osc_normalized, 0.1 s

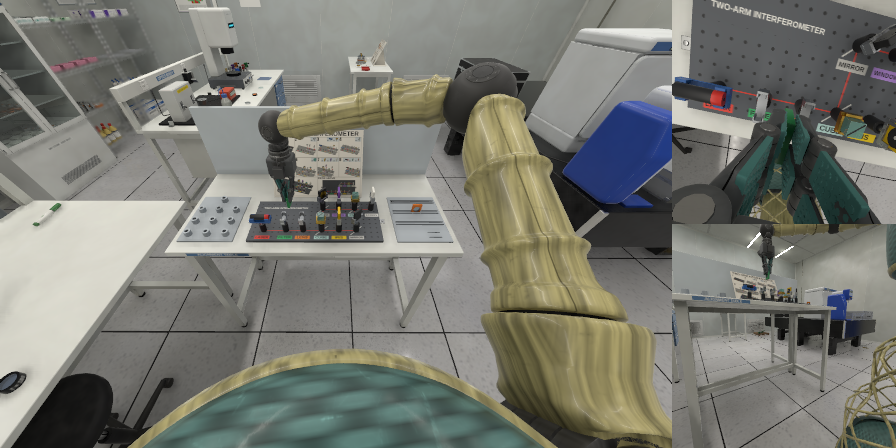R 775 85 1055, 0 -1 -100, -19 -98 1, 8. Base. Camera 131 -10 1538, 70 -8 -71, -12 -99 0

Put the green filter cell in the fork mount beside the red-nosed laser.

[0.005, 0.059, -0.052, 0.003, 0.005, 0.033, 0.99, 0.000, 0.000, 0.000]
